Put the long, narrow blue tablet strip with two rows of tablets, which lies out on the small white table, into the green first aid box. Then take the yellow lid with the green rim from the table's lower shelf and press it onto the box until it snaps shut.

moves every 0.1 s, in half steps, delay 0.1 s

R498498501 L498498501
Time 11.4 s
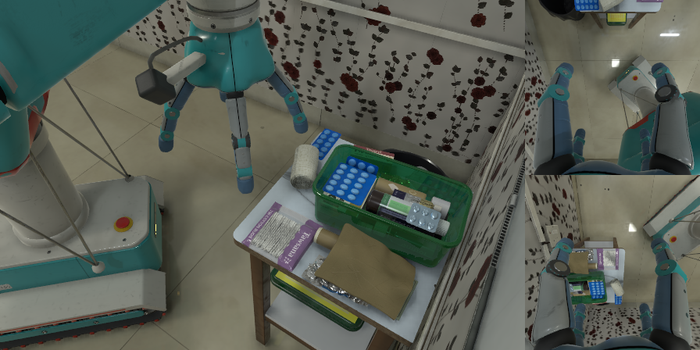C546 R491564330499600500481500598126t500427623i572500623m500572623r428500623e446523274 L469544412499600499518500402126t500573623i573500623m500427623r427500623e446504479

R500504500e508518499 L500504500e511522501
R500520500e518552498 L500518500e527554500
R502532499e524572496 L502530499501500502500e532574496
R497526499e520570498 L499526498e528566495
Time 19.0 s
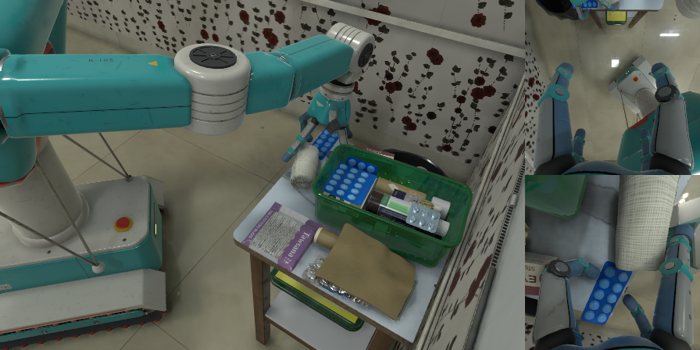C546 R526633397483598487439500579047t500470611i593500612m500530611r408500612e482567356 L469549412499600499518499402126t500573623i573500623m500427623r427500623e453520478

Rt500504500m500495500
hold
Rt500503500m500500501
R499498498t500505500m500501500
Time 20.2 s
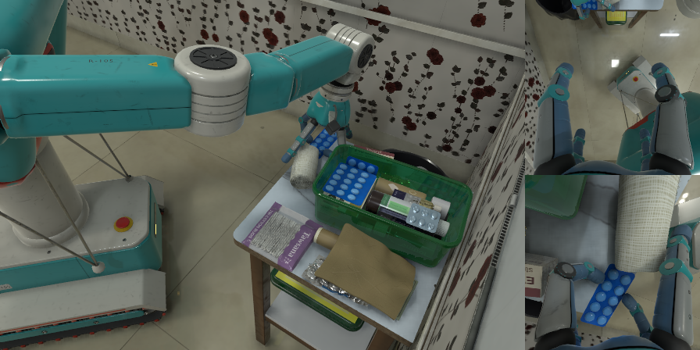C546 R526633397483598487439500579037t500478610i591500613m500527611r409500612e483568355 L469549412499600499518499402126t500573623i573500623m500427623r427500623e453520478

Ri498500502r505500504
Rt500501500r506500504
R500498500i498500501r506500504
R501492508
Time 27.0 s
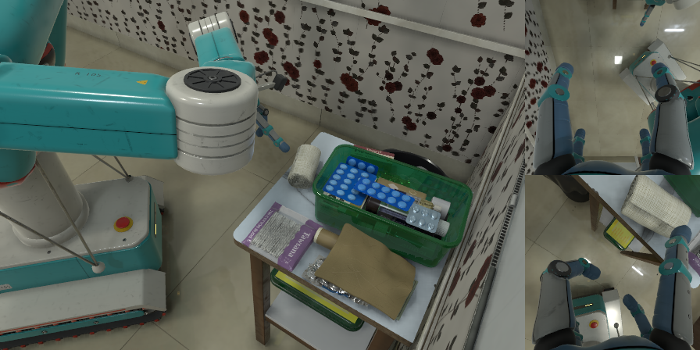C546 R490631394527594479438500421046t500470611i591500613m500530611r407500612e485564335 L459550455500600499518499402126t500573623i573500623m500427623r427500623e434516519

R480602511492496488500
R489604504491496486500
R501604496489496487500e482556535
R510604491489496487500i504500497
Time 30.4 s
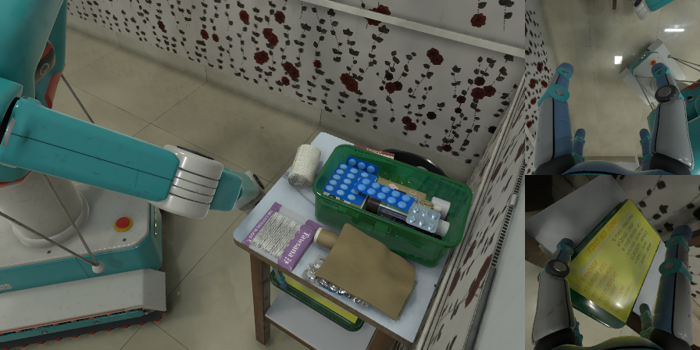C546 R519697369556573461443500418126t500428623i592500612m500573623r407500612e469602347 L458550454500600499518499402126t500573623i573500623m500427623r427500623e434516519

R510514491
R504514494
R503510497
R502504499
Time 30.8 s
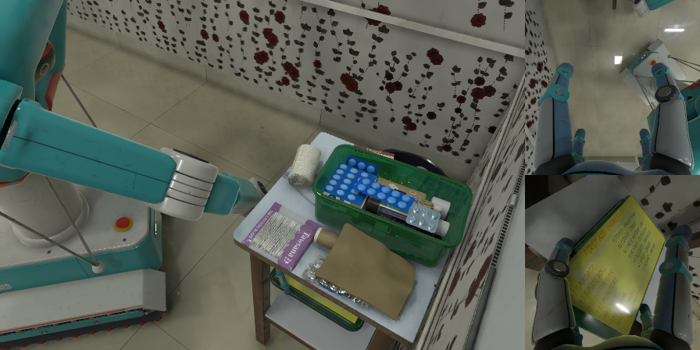C546 R520701367556573461443500418126t500427623i592500612m500573623r407500612e467605349 L459550454500600499518499402126t500573623i573500623m500427623r427500623e434516519

hold
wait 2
Rt500506500m500494500
hold
Rt500502500m500498500
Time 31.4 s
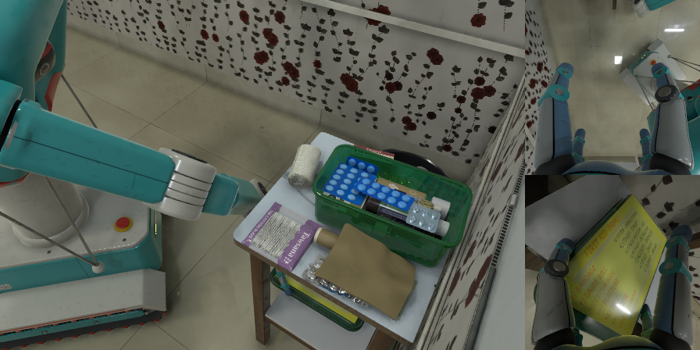C546 R520701367556573461443500418126t500429623i592500612m500571622r407500612e466605349 L459550454500600499518499402126t500573623i573500623m500427623r427500623e434516519

Rt500504502m500493503r497500497
Rt500508504i501500499m500485506r499500499
Rt500512504i498500502m500480506r502500502
Ri496500503r504500503
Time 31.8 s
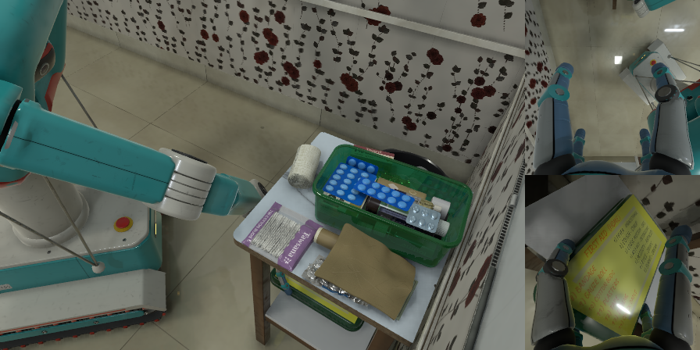C546 R520701367556573461443500418126t500430624i591500613m500570624r409500613e466605349 L458550454500600499518499402126t500573623i573500623m500427623r427500623e434516519

Rt500513503i496500503m500481504r505500503 L498498501
R498494501i496500503r504500503
R495488504i496500503r505500503
R490482508r506500504
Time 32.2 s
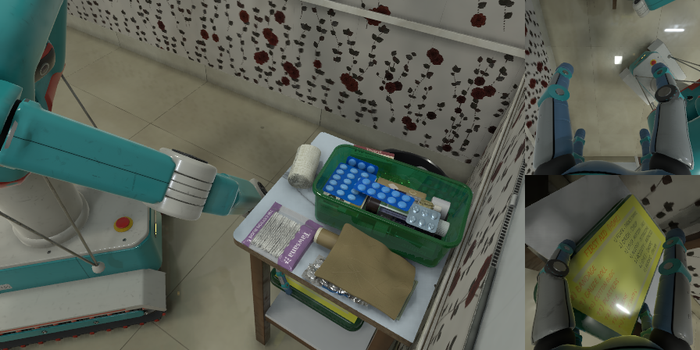C546 R520700368556573461443500418126t500430624i587500616m500570624r413500616e467605349 L458550455500600499518499402126t500573623i573500623m500427623r427500623e434516519

R483478512i498500501r504500502
R485482511r504500502
R493490504
Rr505500502
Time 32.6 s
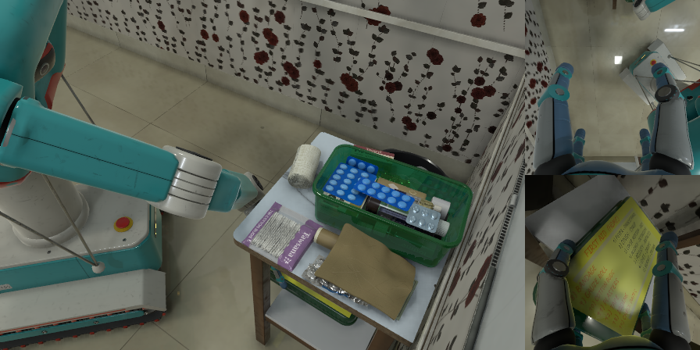C546 R517697370556573461443500418126t500430623i581500620m500570624r418500619e469602347 L458550455500600499518499402126t500573623i573500623m500427623r427500623e434516519

R500496500
Rm500482504r505500502
hold
R496496501t500515503m500480504r503500502
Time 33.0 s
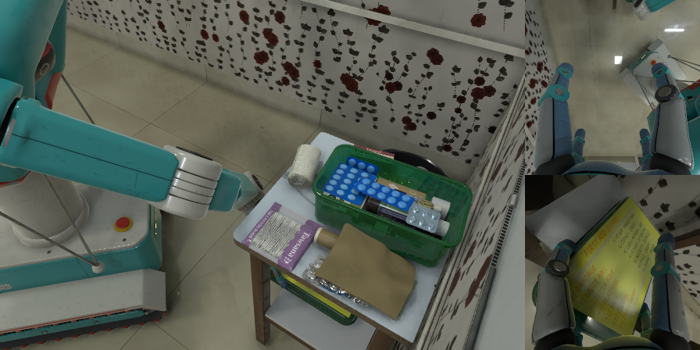C546 R517697370556573461443500418126t500430623i581500620m500570624r422500620e469602347 L458550455500600499518499402126t500573623i573500623m500427623r427500623e434516519

R488496508t500516503m500478504
R478496516501500502500m500477504
R461498528504500505500
R448498536508500510500
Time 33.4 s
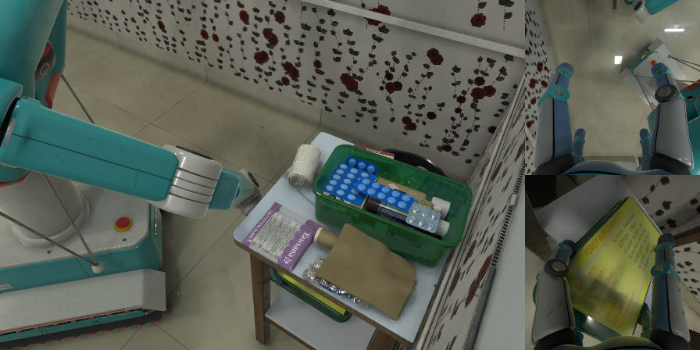C546 R512697373555574462443500418126t500430623i581500620m500570624r421500620e469602348 L458550455500600499518499402126t500573623i573500623m500427623r427500623e434516519

R442496542512500517500
R439496545516500522500
R436498544519500527500
R441498540519500527500
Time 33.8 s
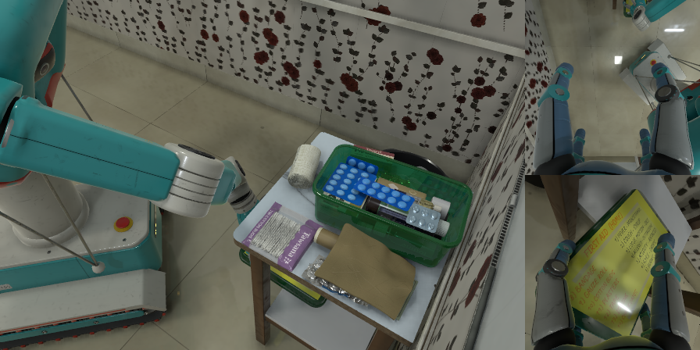C546 R499697383542586471443500418126t500430623i581500620m500570623r421500620e471601346 L458550455500600499518499402126t500573623i573500623m500427623r427500623e434516519

R450496535516500522500
R459498528511500515500
R471496520e501498508
R480492515499502496500
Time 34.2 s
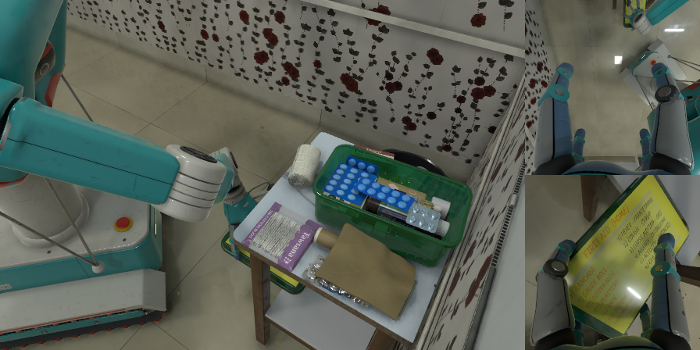C546 R489697389532592478443500418126t500430623i581500620m500570623r422500621e471600346 L458550455500600499518499402126t500573623i573500623m500427623r427500623e434516519

R485488511492500488500
R486490509489500487500
R493492504
R498494501499500496500
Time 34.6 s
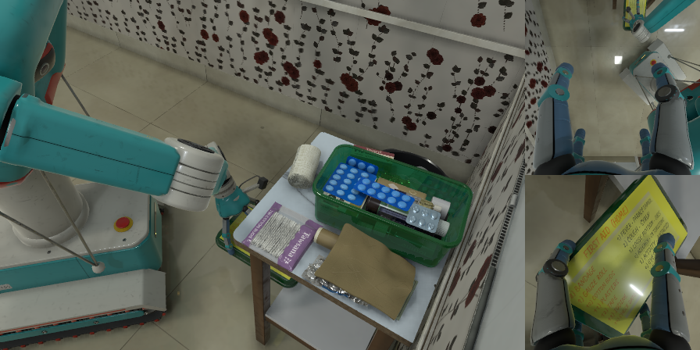C546 R487696391539588473442500418126t500430623i581500620m500570624r422500621e470601350 L458550455500600499518499402126t500573623i573500623m500427623r427500623e434516519

R500496500
hold
R498496501
R490484503
R483470507497500499500
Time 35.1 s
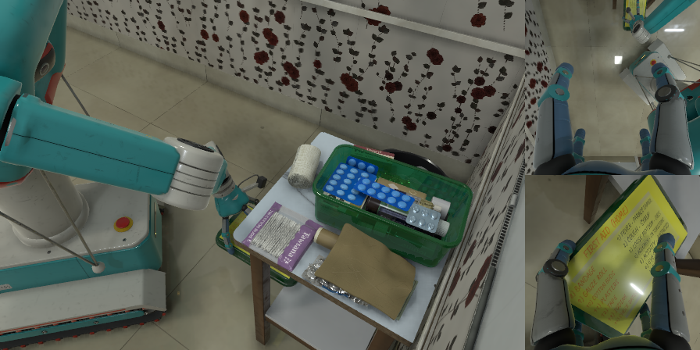C546 R487695391539588473443500418126t500430623i581500620m500570624r422500621e470600350 L458550455500600499518499402126t500573623i573500623m500427623r427500623e434516519

R475456512497498497500
R466442519496498495500
R461428521496498495500
R454420526496498495500
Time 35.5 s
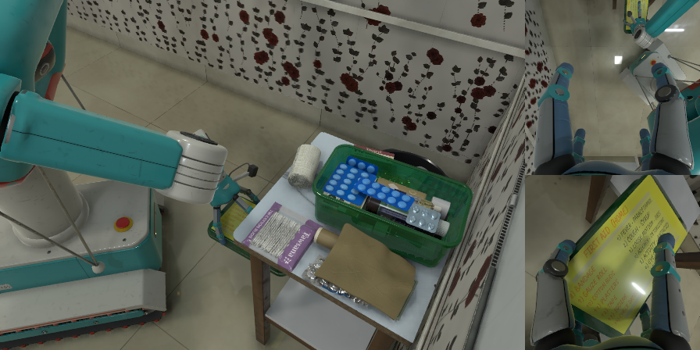C546 R480685394542586472444500417126t500430623i581500620m500570624r422500621e473596352 L458550455500600499518499402126t500573623i573500623m500427623r427500623e434516519

R453412524496498495500
R452408522496498495500
R456404519496498495500e515450533
R459402517496498495500e520424550
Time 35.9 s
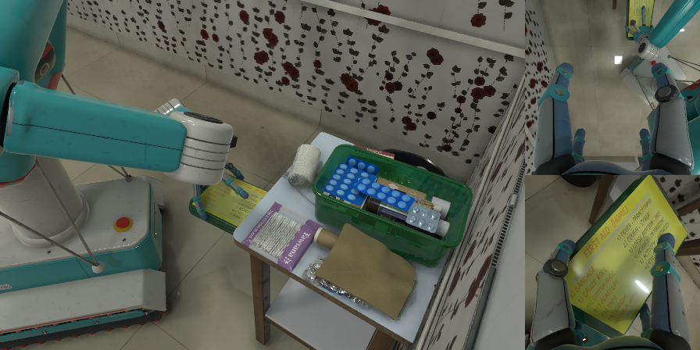C546 R470665399545584471445500416126t500430623i581500620m500570624r422500621e476587357 L458550455500600499518499402126t500573623i573500623m500427623r427500623e434516519

R464400514497498497500e519402557
R469400508497498497500e513390553
R475396502e505382547
R482394495497500499500e502382531
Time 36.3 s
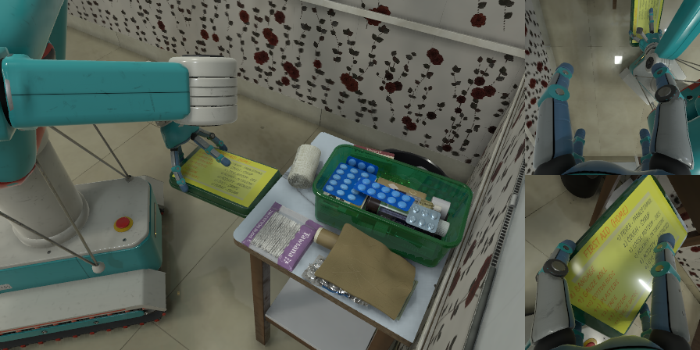C546 R463644401549582470447501415126t500430623i581500620m500570624r422500621e479563368 L458550455500600499518499402126t500573623i573500623m500427623r427500623e434516519

R490396489e498384513
R499396484500500500500e501396489
R513398477
R530406469
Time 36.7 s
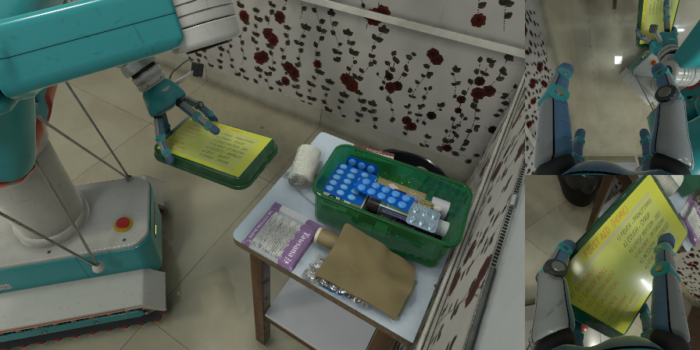C546 R462621398549582470448501415126t500430623i581500620m500570624r422500621e480541366 L458550455500600499518499402126t500573623i573500623m500427623r427500623e434516519

R551418462502500499500
R566434458503500501500
R579454453
R588468453501498502500
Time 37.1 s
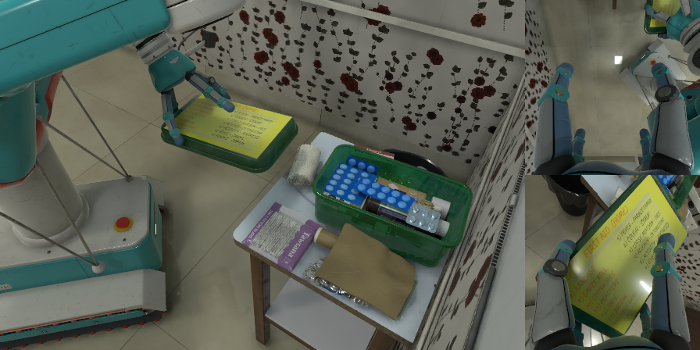C546 R475605390549583471448501415126t500430623i581500620m500570624r422500621e482530346 L458550455500600499518499402126t500573623i573500623m500427623r427500623e434516519

R591480451501498502500
R592490453501500502500e496494417
R593494455503498501500
R592494453503498503500
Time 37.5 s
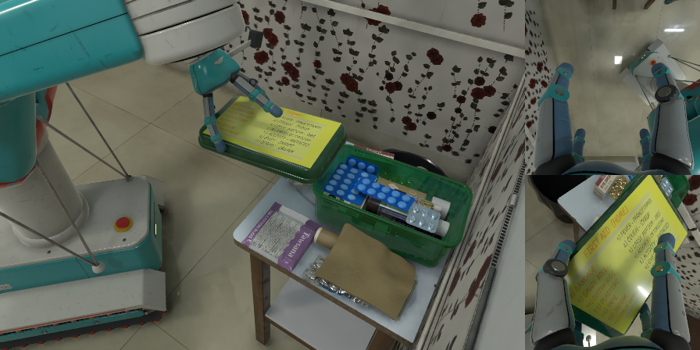C546 R495602380547584473448501414126t500430623i581500620m500570624r422500621e481528327 L458550455500600499518499402126t500573623i573500623m500427623r427500623e434516519

R592496453
R593496455501498502500
R589496456501498502500
R583494458503498501500
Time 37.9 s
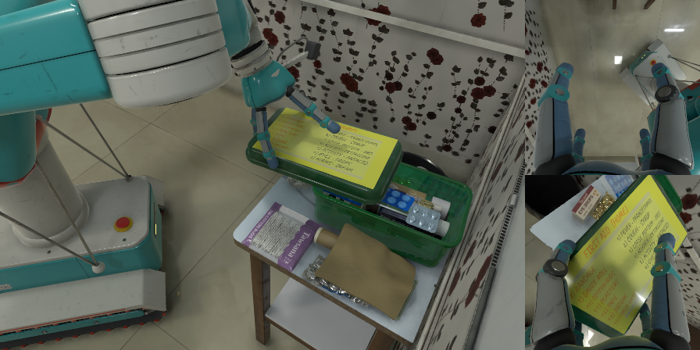C546 R516602370545585474449501414126t500430623i581500620m500570624r422500621e480531316 L458550455500600499518499402126t500573623i573500623m500427623r427500623e434516519

R569496465
R556496471503500501500
R541496478
R527496485
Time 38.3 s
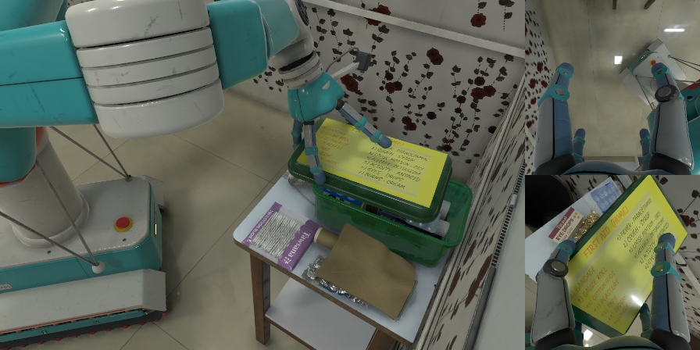C546 R531602363544587476450501414126t500430623i581500620m500570624r422500621e479533312 L458550455500600499518499402126t500573623i573500623m500427623r427500623e434516519

R513494494
hold
hold
hold
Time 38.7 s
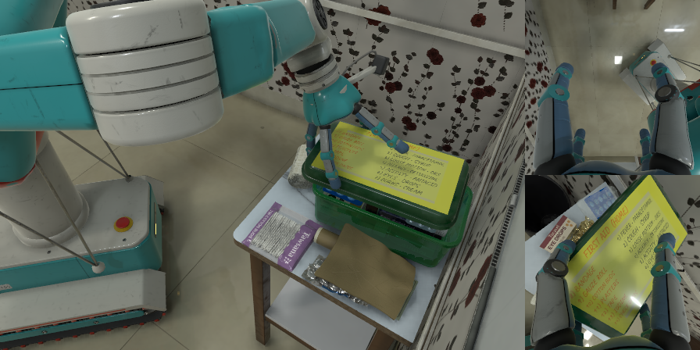C546 R533602361544587476450502414126t500430623i581500620m500570624r422500621e479533312 L458550455500600499518499402126t500573623i573500623m500427623r427500623e434516519

R510500499496500501500
R520504496493500504500
R523508493492500502500
R522510491494500500500
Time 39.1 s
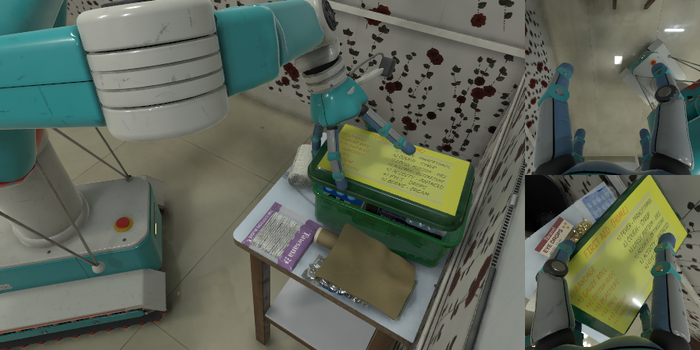C546 R537603361542586473450497414126t500430623i581500620m500570624r422500621e480535315 L458550455500600499518499402126t500573623i573500623m500427623r427500623e434516519

R517512493496500499500
R511514496
R506512498
R501508497
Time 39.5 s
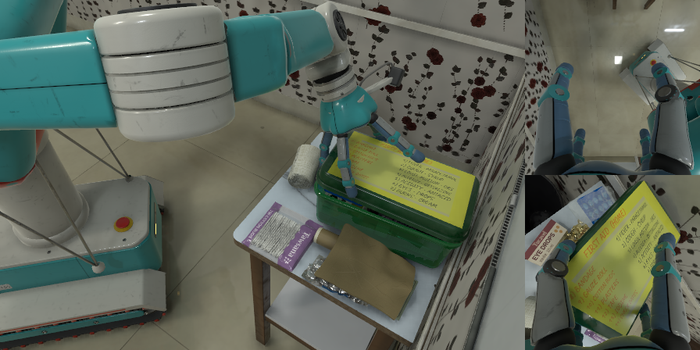C546 R540607360542586471450496414126t500430623i581500620m500570623r420500620e481537316 L458550455500600499518499402126t500573623i573500623m500427623r427500623e434516519

hold
R501500496
R501500491t500517503m500478504
R503498489
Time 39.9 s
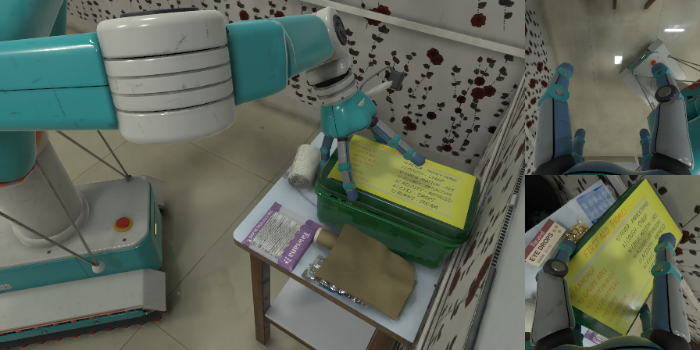C546 R540608359543586471450496414126t500430623i581500620m500570623r421500620e481537316 L458550455500600499518499402126t500573623i573500623m500427623r427500623e434516519

R501498491
R500500494
R501500496502500499500
R499502496504500501500
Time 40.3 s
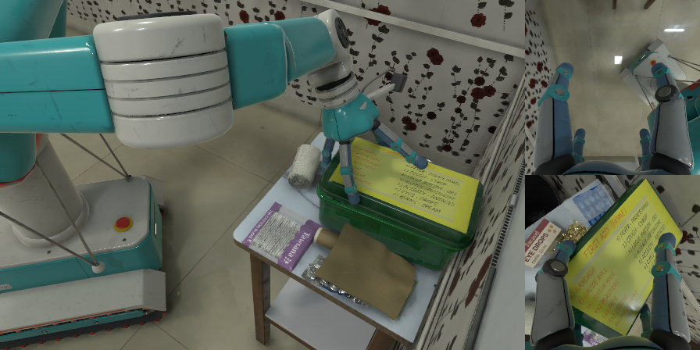C546 R540608358543586472450496414126t500431623i581500620m500570623r421500620e481537315 L458550455500600499518499402126t500573623i573500623m500427623r427500623e434516519

R499506498507500502500
R499508498507500502500
R499508498504500501500
R499508498503500501500
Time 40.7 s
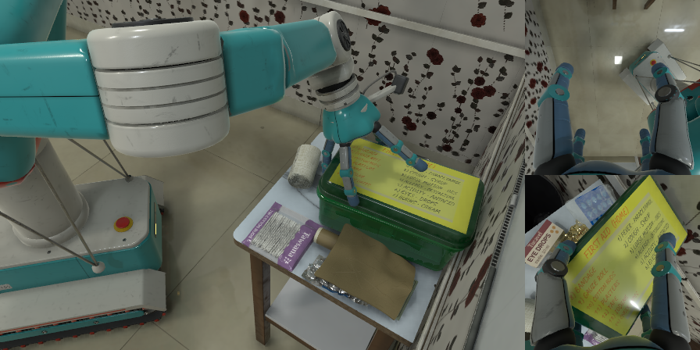C546 R540608358542587476450500413126t500431623i581500620m500571623r421500620e480538313 L458550455500600499518499402126t500573623i573500623m500427623r427500623e434516519

hold
hold
R496498499498498501500
R492490501
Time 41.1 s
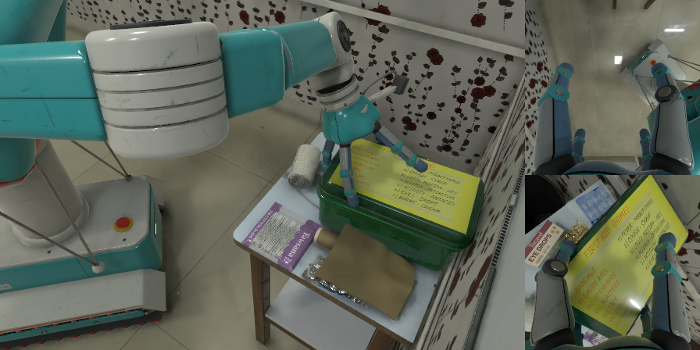C546 R540608358542587476450500413126t500431623i581500620m500571623r421500621e480537313 L458550455500600499518499402126t500573623i573500623m500427623r427500623e434516519

R490486503496498499500
R491486505491498499500
R493494504
R496502501
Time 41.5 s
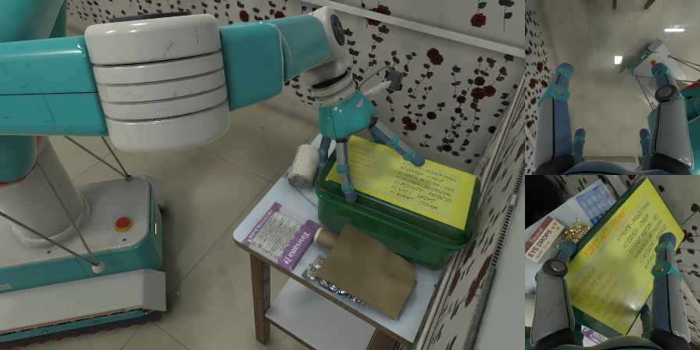C546 R539606358543586472451496413126t500431623i582500620m500571623r422500621e480536314 L458550455500600499518499402126t500573623i573500623m500427623r427500623e434516519

R497504499498500501500
R499500498
R502498493
R503498489
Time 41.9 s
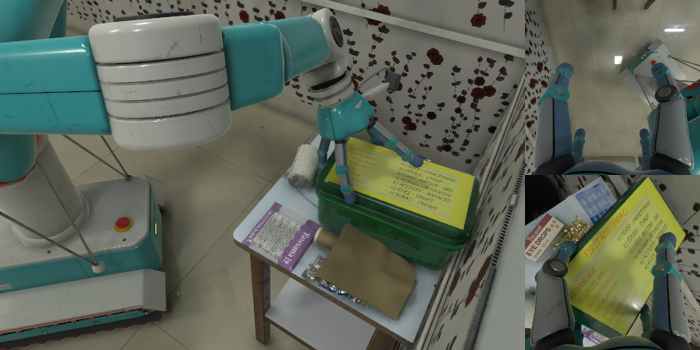C546 R539607357543586472452495413126t500431623i582500620m500571623r422500621e480537314 L458550455500600499518499402126t500573623i573500623m500427623r427500623e434516519

R501498491
R500496494
R501498496502502499500
R499500498506502500500
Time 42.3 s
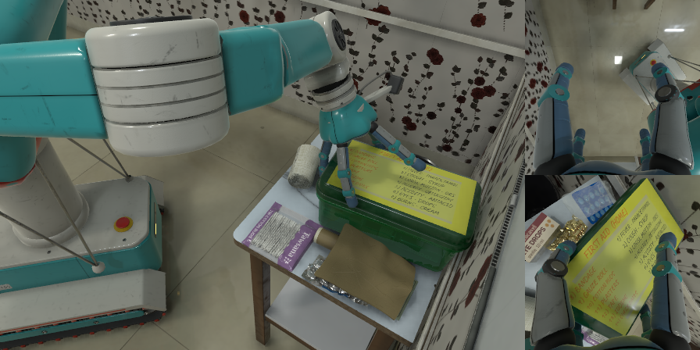C546 R539608356542586472451496413126t500431623i582500620m500571623r421500621e480537313 L458550455500600499518499402126t500573623i573500623m500427623r427500623e434516519

R499502498509500501500
R499504498507500502500
R499502498504500501500
hold
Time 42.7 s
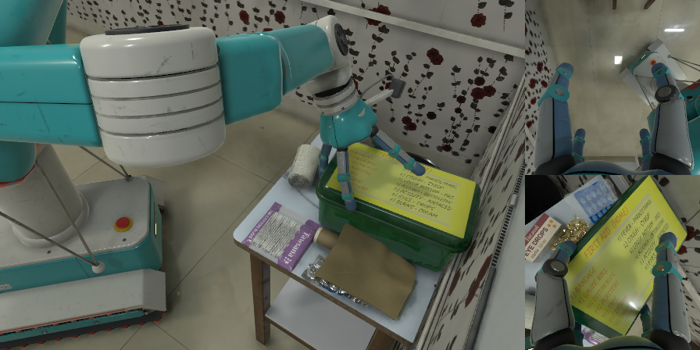C546 R539609356542588477451500413126t500431623i582500619m500571623r422500621e480538311 L458550455500600499518499402126t500573623i573500623m500427623r427500623e434516519

hold
R502502499501502502500
R502506499504500505500
R501508497505500509500
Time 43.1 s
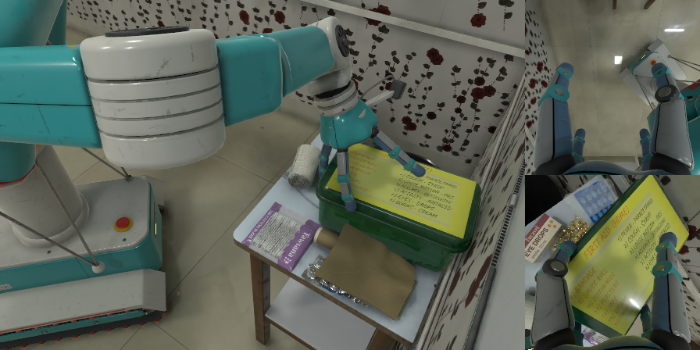C546 R539609356541589478451500413126t500431623i582500619m500571623r422500621e480538311 L458550455500600499518499402126t500573623i573500623m500427623r427500623e434516519

R501512497506500513500t500515504m500475505
R501516497507500515500
R501518496507500517500
R499522498507500517500
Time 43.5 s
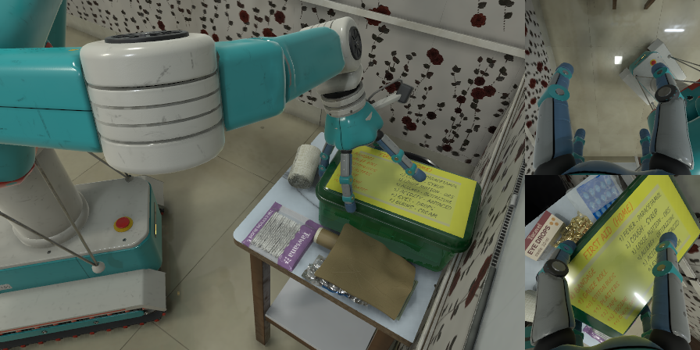C546 R539610356532593482451500413126t500431624i582500619m500571623r423500621e480539311 L458550455500600499518499402126t500573623i573500623m500427623r427500623e434516519

R499524498507500515500
R499526496506498511500
R499528496502498508500
R499528496
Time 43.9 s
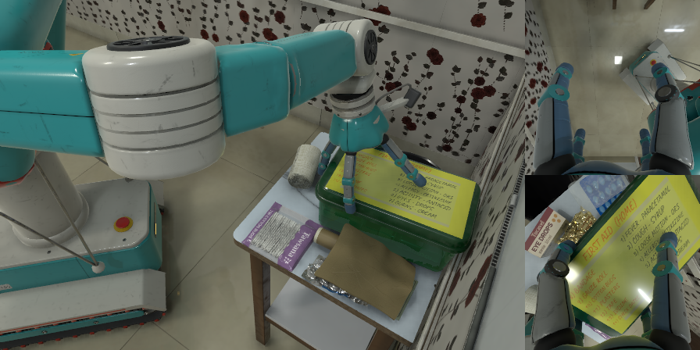C546 R539610356527595486451501413126t500431624i582500619m500572622r423500621e480540311 L458550455500600499518499402126t500573623i573500623m500427623r427500623e434516519

hold
hold
R497520497t500507502i501500499m500487504r501500500
R497512497t500499500i501500500m500500501r500500501e501498504
R497504499t500499500m500502500r499500500
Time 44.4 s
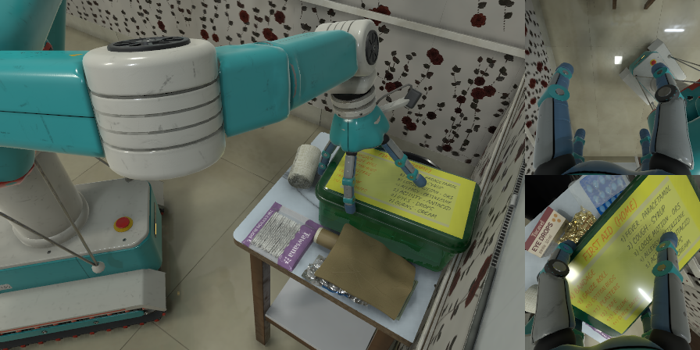C546 R539610356526596486451501413126t500430623i582500620m500572622r423500621e480540311 L458550455500600499518499402126t500573623i573500623m500427623r427500623e434516519

R497498499t500499500i501500499r501500500
R497496499501500502500r501500500
R497492499r503500501
R498482501t500501501i499500501r500500499
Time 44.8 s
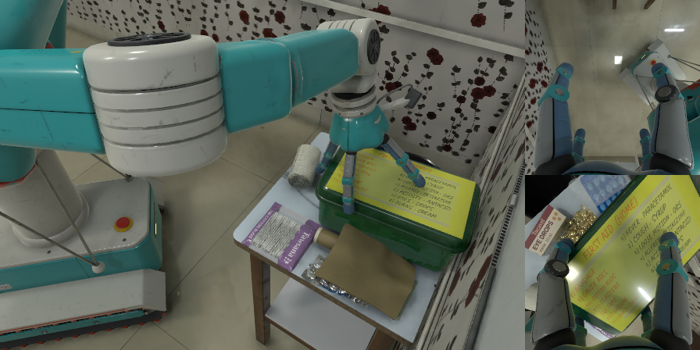C546 R539610356525596486451500413126t500428623i582500619m500574622r421500621e480539310 L458550455500600499518499402126t500573623i573500623m500427623r427500623e434516519

R494470502r500500499
R485454507
R475444514i504500497r495500497
R463434521t500499500i506500496r487500492
